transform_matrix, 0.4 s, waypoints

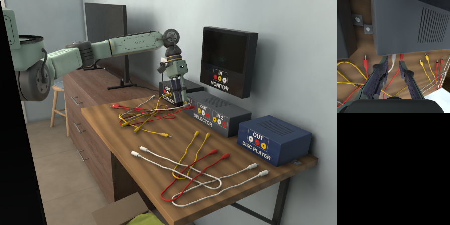R 808 74 81, 0 -38 -92, -3 -92 38, 28. Base. Camera 148 -783 458, 53 76 -38, 83 -56 2
matrix: 0.999 -0.032 -0.003 0.808 -0.031 -0.924 -0.382 0.074 0.009 0.382 -0.924 0.081; gripper: 0.028
base: 0.000 0.000 0.000

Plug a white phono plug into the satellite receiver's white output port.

matrix: 0.989 0.144 0.042 0.809 0.150 -0.955 -0.255 0.153 0.003 0.259 -0.966 0.112
